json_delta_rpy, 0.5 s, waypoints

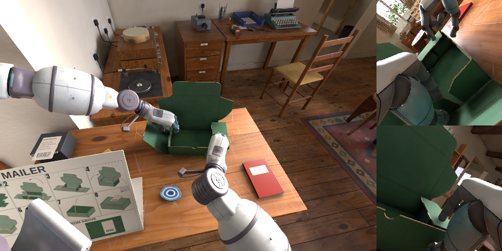R 596 120 846, 57 7 -82, 82 9 57, 28, tips 21 25 153, 21 93 155, 9 54 93. L 592 353 830, 31 -4 -95, -38 91 -17, 8, tips 21 -37 153, 24 -79 154, 9 -53 83. Base. Head 29 48. Camera 184 37 1439, 58 32 -75, 48 -88 0

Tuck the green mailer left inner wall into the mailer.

{"right": {"position": {"x": 1.5, "y": -0.9, "z": -9.3}, "rotation": {"roll": -0.4, "pitch": 1.5, "yaw": -0.2}, "grip": 0.11, "thumb": {"thumb_x": 0.2, "thumb_y": 0.2, "thumb_z": 0.3}, "index": {"index_x": 2.0, "index_y": -12.2, "index_z": -0.9}, "middle": {"middle_x": 0.0, "middle_y": 0.0, "middle_z": 0.1}}, "left": {"position": {"x": -8.1, "y": -3.6, "z": 19.4}, "rotation": {"roll": 0.3, "pitch": -3.8, "yaw": 1.0}, "grip": 0.11, "thumb": {"thumb_x": 0.0, "thumb_y": 3.3, "thumb_z": -0.4}, "index": {"index_x": -1.1, "index_y": -3.8, "index_z": 0.0}, "middle": {"middle_x": 0.0, "middle_y": -0.6, "middle_z": 8.6}}, "base": {"forward": -0.1, "left": 0.0, "turn_left": 0.0}, "head": {"pan": -0.2, "tilt": -0.1}}
